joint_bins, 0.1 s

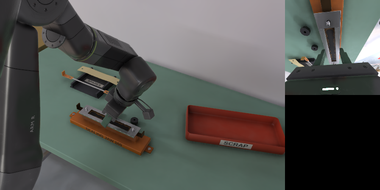R joints 60 30 96 30 59 -110, 302 -338 69, 35 23 -91, -55 83 0, 45. Torso joints 373. Camera -251 -117 666, 66 -40 -64, -48 -88 6

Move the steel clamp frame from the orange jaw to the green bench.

128 126 127 127 130 130 82 128
